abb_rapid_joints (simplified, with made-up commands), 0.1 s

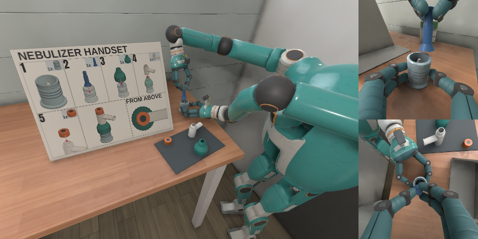R joints 78 64 -49 73 111 -105 2, 490 -280 127, -22 37 -90, 87 49 -2, 3, tips 0 -11 145, 12 8 147, -12 9 147. L joints 116 -1 -120 91 6 -64 -129, 474 -251 26, 77 -58 -25, -60 -80 0, 37, tips 0 28 145, 12 -27 146, -12 -26 146. Torso joints 481. Base. Camera 606 421 520, -12 -75 -65, -99 10 7
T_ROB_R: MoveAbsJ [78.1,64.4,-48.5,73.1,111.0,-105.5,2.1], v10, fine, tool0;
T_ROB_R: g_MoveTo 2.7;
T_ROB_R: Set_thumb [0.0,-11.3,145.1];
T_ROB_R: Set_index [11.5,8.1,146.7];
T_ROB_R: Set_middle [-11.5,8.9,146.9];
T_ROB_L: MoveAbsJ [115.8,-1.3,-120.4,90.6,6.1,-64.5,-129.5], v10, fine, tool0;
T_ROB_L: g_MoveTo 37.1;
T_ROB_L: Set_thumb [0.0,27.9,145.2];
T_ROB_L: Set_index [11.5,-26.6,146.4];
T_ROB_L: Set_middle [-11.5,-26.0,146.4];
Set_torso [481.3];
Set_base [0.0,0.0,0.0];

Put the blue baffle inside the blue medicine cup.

T_ROB_R: MoveAbsJ [77.8,64.7,-48.3,74.7,110.8,-104.6,3.1], v80, fine, tool0;
T_ROB_R: g_MoveTo 0.0;
T_ROB_R: Set_thumb [0.0,-3.1,141.7];
T_ROB_R: Set_index [11.5,2.8,144.0];
T_ROB_R: Set_middle [-11.5,2.3,144.3];
T_ROB_L: g_MoveTo 22.5;
T_ROB_L: Set_thumb [0.0,19.3,142.9];
T_ROB_L: Set_index [11.5,-20.1,144.9];
T_ROB_L: Set_middle [-11.5,-19.4,144.7];
Set_base [0.0,0.2,0.0];
